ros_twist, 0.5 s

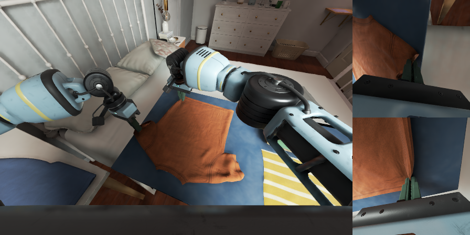R 673 -29 815, 12 -10 -99, 46 89 -4, 3. L 474 156 835, -13 -31 -94, 50 80 -33, 3. Base. Head 0 52. Camera 212 0 1232, 62 0 -78, 0 -100 0

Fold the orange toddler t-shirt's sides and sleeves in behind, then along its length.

right_twist: {linear: {x: -0.004, y: -0.007, z: 0.018}, angular: {x: 0.12, y: -0.05, z: 0.00}}
right_gripper: {position: 0.004}
left_twist: {linear: {x: -0.008, y: -0.020, z: 0.048}, angular: {x: 0.17, y: -0.06, z: 0.04}}
left_gripper: {position: 0.004}
cmd_vel: {linear: {x: 0.000, y: 0.000}, angular: {z: 0.000}}
head: {pan: 0.00, tilt: 0.00}
